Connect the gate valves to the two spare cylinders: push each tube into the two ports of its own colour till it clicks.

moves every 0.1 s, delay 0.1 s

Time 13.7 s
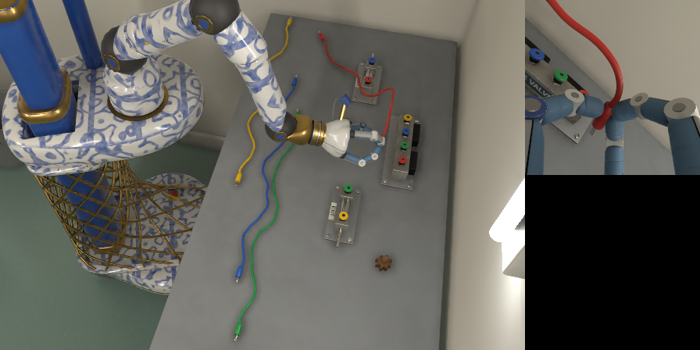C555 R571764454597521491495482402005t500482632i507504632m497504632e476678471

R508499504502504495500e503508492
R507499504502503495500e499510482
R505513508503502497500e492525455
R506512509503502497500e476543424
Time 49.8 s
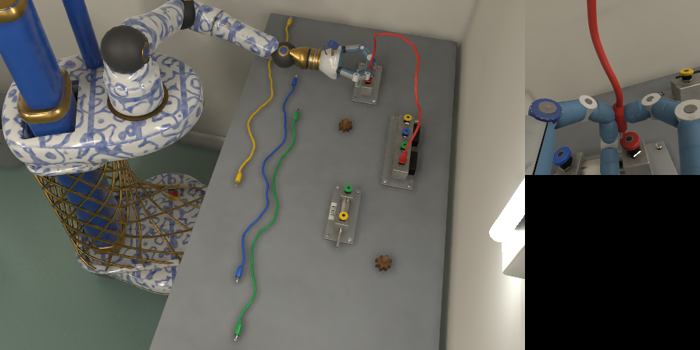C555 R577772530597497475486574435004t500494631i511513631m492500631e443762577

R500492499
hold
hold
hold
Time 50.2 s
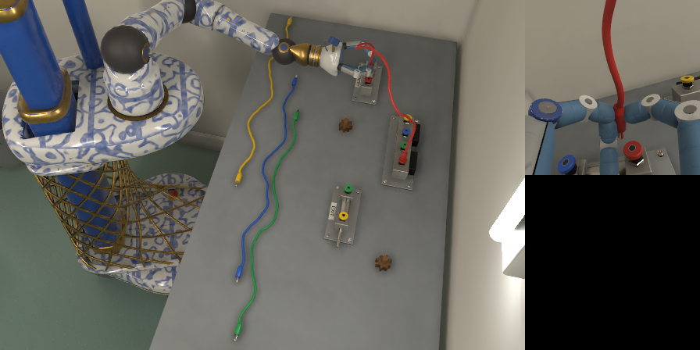C555 R577769530597497475486574435004t500494631i511513631m492500631e444757579

hold
Ri472473464
hold
hold
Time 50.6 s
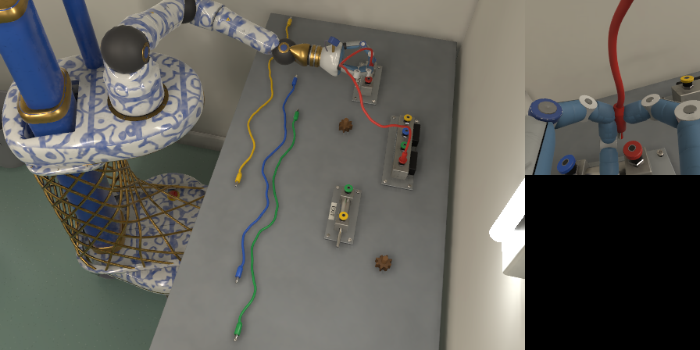C555 R577769530597497475486574435004t500494631i511513631m492500631e444758578

hold
hold
hold
hold
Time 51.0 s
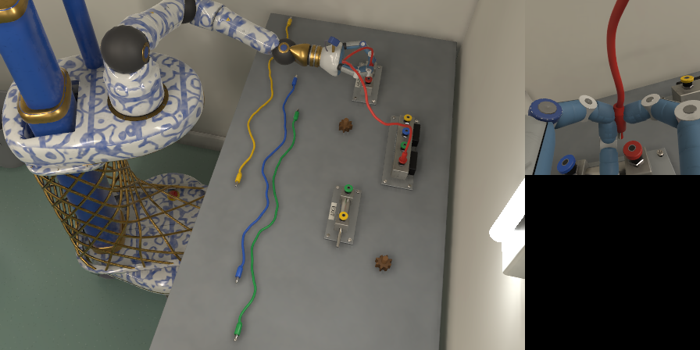C555 R577769530597497475486575435004t500494631i511513631m492500631e444758578

Ri473473464
hold
hold
hold
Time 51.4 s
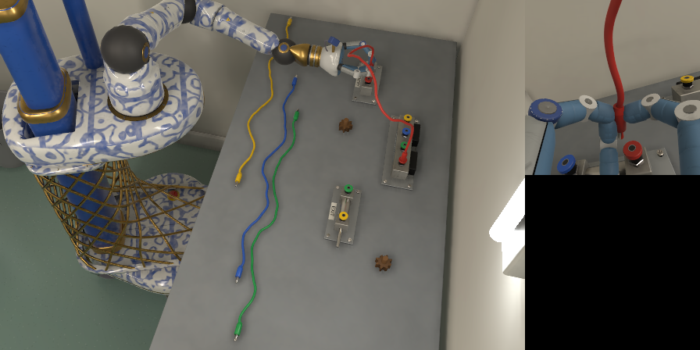C555 R577769530597497475486575435004t500494631i511512631m492500631e444758578

hold
R495495502
R489491505501501501500t499523478i473472465
R484490511503502505500e485474512
R480492517506504510500e481460515
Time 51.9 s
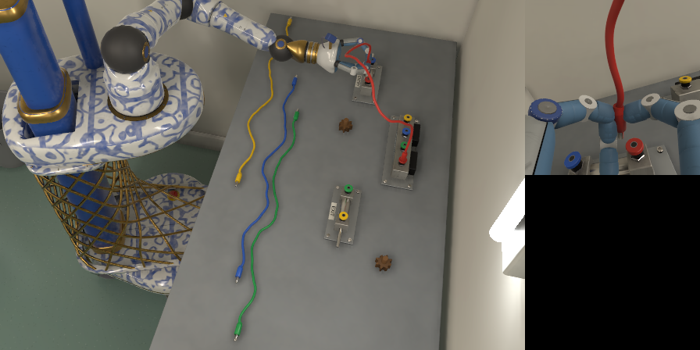C555 R574767531597498474484575436004t500494631i511512631m492500631e442755580

R478495525510506515500e482439515
R478499531514509520500
R480504534516510524500
R482507537518511526500e508410488
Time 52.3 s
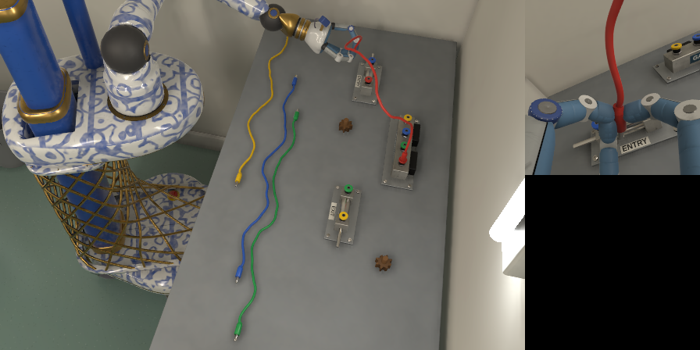C555 R565767542591525467461578451004t500494631i511512631m492500631e434732586

R483508538518511527500t499523477i474472465e518417478
R484506537518511528500t499523477e526430472
R484508537519511528500t499523477e532448470
R485509537519511528500t499523477i474472465e537463470
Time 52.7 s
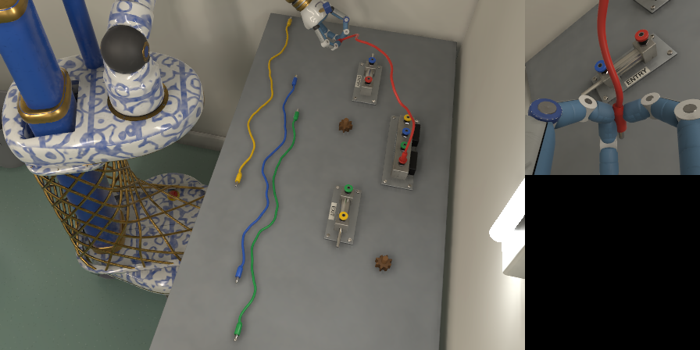C555 R557771558568565466427565480004t500494631i512512631m492500631e439700579

R485510537519511528500t499523477e540478472
R485510536519511528500t499523477e542490474
R486512535519510527500t499523477e541501477
R487513533518510526500t499523477
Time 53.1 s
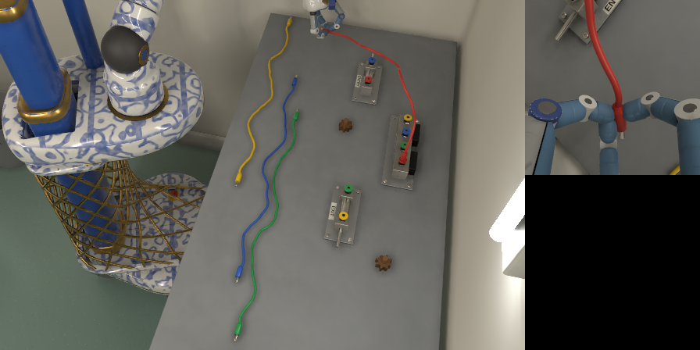C555 R549777574533592479406535507004t500494631i512511632m492500631e454690568

R488518528516509522500t499523477
R491522522513507517500t499523477
R494527514509504512500t499523477i474472465
R497529507505502507500t498523477
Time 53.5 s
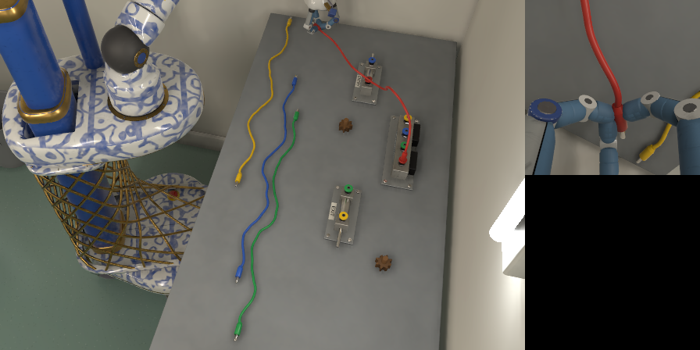C555 R544784585505600497402505522004t500494631i512511632m492500631e468695561

R499526503503501503500t498523477
R500520501t498523477
R500514499t498523477
R500508499t498523477
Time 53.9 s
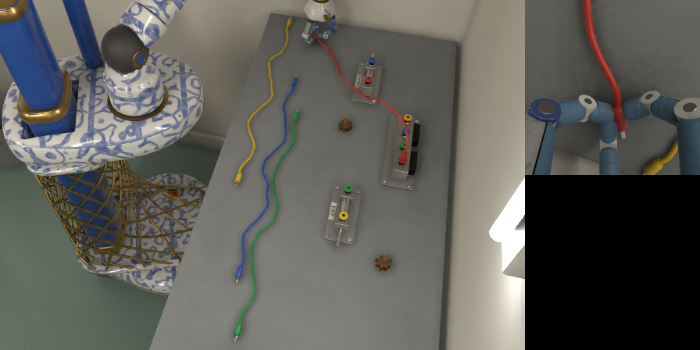C555 R544794586500600500403500523004t500494631i513510632m492500631e473701560

R500503500t498523477
Rt498523477
Rt498523477
Rt498523477
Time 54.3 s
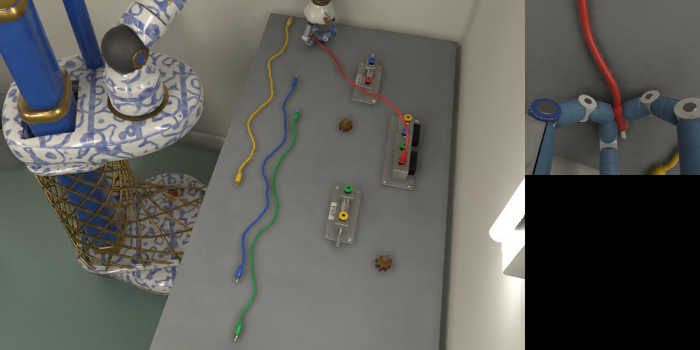C555 R544796586500600500403500523004t500494631i513510632m492500631e473702560

Rt498523477
Rt498523477
Rt499518484i475477473m522491476
Rt500507495i490491494m509496493
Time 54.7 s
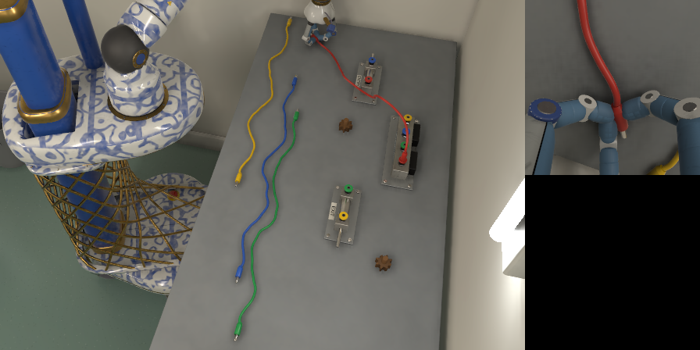C555 R544796586500600500403500523004t500494631i513510632m492499631e473702560

Rt500499500i499500500m500501500
Ri501500500m499501500
Rt500499499i500500499m499502500
Rt500499499i500500499m499502500
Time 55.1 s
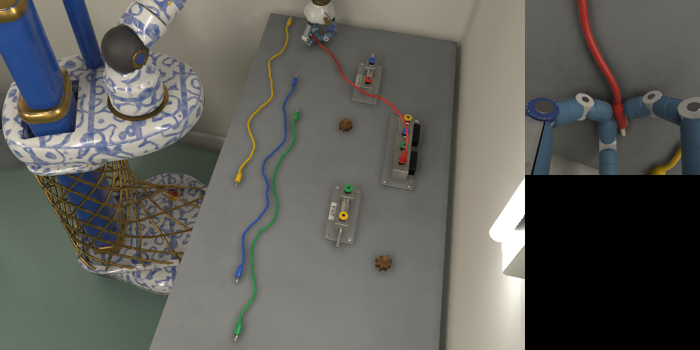C555 R544796586500600500403500523009t500491632i515512633m490500632e473702560

Rt500494499i503501499m495504500
Rt500488501i510503499m490509501
Rt500483501i517506501m484513501
Rt500485502i513505503m487511501
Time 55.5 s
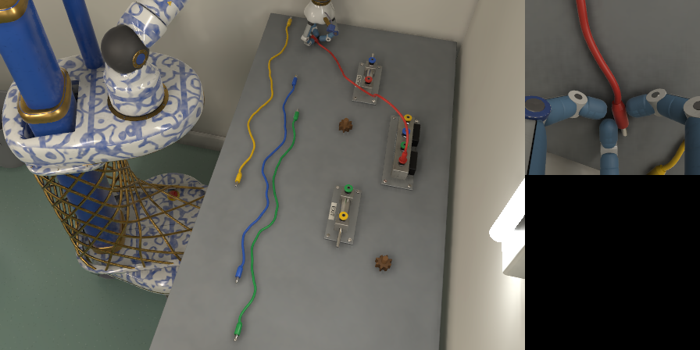C555 R544796586500600500403500523023t500482632i521513632m484506632e473702560

Ri506503501m492507500
Rt500496500i499500499
Ri497499498m500501500
Ri497498499
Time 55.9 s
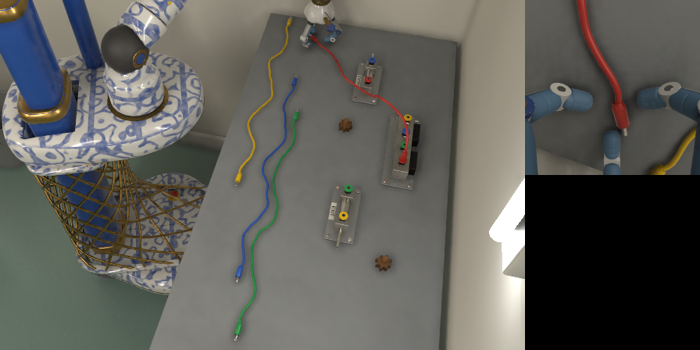C555 R544796586500600500403500523046t500470633i528517633m474515632e473702560

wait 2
R500499500
R500495500
R500489500
R500481500
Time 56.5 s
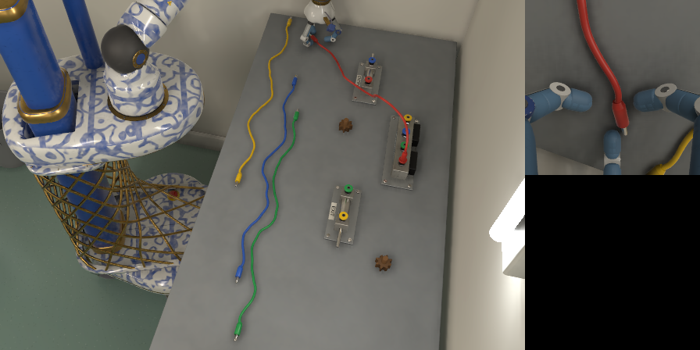C555 R544795586500600500403500523044t500470633i526515633m474515632e473702560

R500475500e495490499
R500478500
R500485500
R500492499
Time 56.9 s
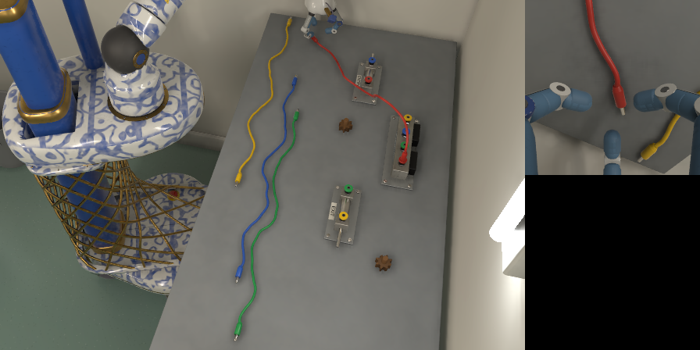C555 R543786587501600500403500523044t500470633i526515633m474515632e471698560

hold
hold
hold
R500499501500504500500t500505500i497499500m502499501
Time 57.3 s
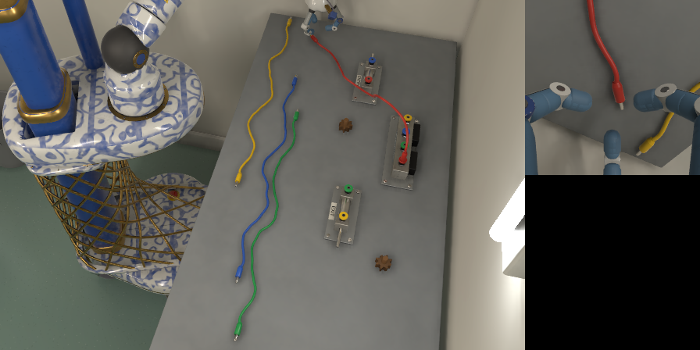C555 R543784586500600500403500523044t500470633i526515633m474515632e471697559

R500499501500509500500i496497500m504498501
R500499501500516500500i496497500m504498500
R500498501500523500500t500503498i497498498m504498498
R500497502500530500500t500508496i490495494m510494494
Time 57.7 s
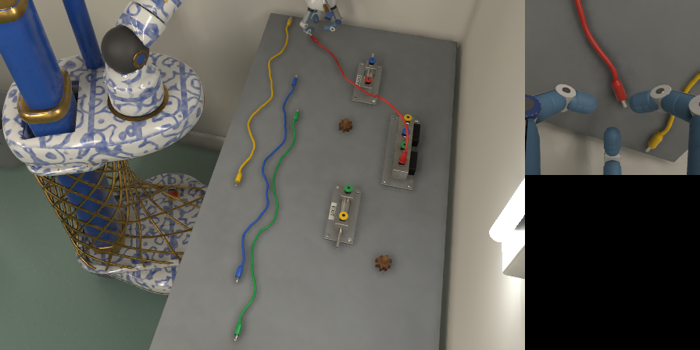C555 R544784587500600500408500539035t500475633i523513633m478513633e471697560

R500497502500534500500t500500499i497499499m503499499e497506507
R500497502500535500500t500503498i493496497m507496497
R500497502500535500500t500496502i504502503m496503503
R500497501500535500500i504502503
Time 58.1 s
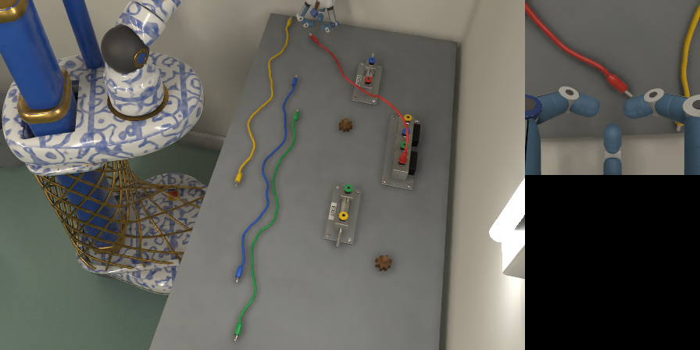C555 R544783588500600500437500578023t500478630i516510629m484509630e469699562

R499497500500535500500
R499497500500535500500t500499501m497501501
R499497499499536500500e496504505
R499497500500536500500
